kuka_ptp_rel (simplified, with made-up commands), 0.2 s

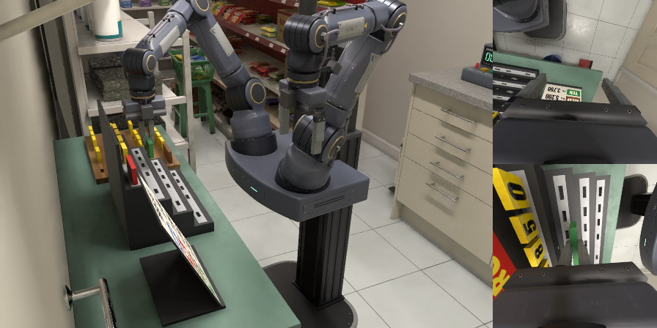R joints -17 30 12 92 -25 71 -46, 452 -74 206, 0 0 -100, -99 10 0, 11. L joints 22 -22 5 105 -17 91 -18, 241 361 331, 0 0 -100, 0 100 0, 110. Torso joints 510. Base. Camera 788 1098 724, -44 -78 -45, -87 49 0

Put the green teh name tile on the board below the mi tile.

R: PTP_REL {A1 -4.53, A2 5.89, A3 0.60, A4 -6.62, A5 -0.26, A6 2.19, A7 4.06}
R: GRIP(0.0)
